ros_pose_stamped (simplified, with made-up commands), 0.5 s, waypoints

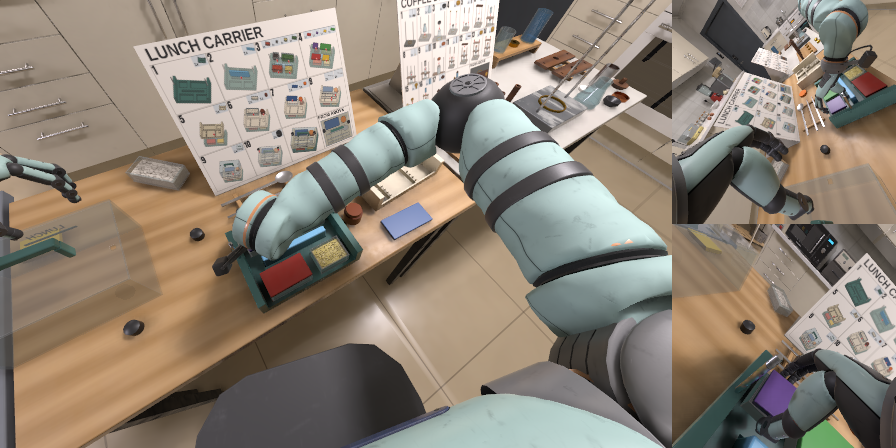R 444 43 45, -2 4 -100, 97 25 -1, 53, tips 13 6 104, 18 72 105, 3 72 105. L 450 278 213, 0 0 -100, -67 74 0, 57, tips 13 -4 105, 18 -74 105, 4 -74 105. Base. Camera 181 -21 508, 47 -19 -86, -28 -96 6
right_pose: {position: {x: 0.4441, y: 0.0428, z: 0.0449}, orientation: {x: -0.611, y: -0.792, z: -0.009, w: 0.018}}
right_gripper: {position: 0.0530}
right_thumb: {thumb_x: 0.0129, thumb_y: 0.0065, thumb_z: 0.1041}
right_index: {index_x: 0.0180, index_y: 0.0723, index_z: 0.1050}
right_middle: {middle_x: 0.0033, middle_y: 0.0720, middle_z: 0.1049}
left_pose: {position: {x: 0.4503, y: 0.2775, z: 0.2131}, orientation: {x: 0.357, y: -0.934, z: 0.002, w: 0.000}}
left_gripper: {position: 0.0567}
left_thumb: {thumb_x: 0.0128, thumb_y: -0.0044, thumb_z: 0.1046}
left_index: {index_x: 0.0179, index_y: -0.0737, index_z: 0.1054}
left_middle: {middle_x: 0.0035, middle_y: -0.0737, middle_z: 0.1054}
base: {forward: 0.0000, left: 0.0000, turn_left: 0.000}

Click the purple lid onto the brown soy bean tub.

right_pose: {position: {x: 0.4436, y: 0.0430, z: 0.0661}, orientation: {x: -0.611, y: -0.792, z: -0.009, w: 0.018}}
right_gripper: {position: 0.0532}
right_thumb: {thumb_x: 0.0131, thumb_y: 0.0061, thumb_z: 0.1041}
right_index: {index_x: 0.0181, index_y: 0.0725, index_z: 0.1046}
right_middle: {middle_x: 0.0033, middle_y: 0.0718, middle_z: 0.1049}
left_pose: {position: {x: 0.4503, y: 0.2775, z: 0.2130}, orientation: {x: 0.357, y: -0.934, z: 0.002, w: 0.001}}
left_gripper: {position: 0.0566}
left_thumb: {thumb_x: 0.0127, thumb_y: -0.0047, thumb_z: 0.1046}
left_index: {index_x: 0.0179, index_y: -0.0735, index_z: 0.1054}
left_middle: {middle_x: 0.0036, middle_y: -0.0739, middle_z: 0.1054}
base: {forward: 0.0001, left: 0.0001, turn_left: 0.000}
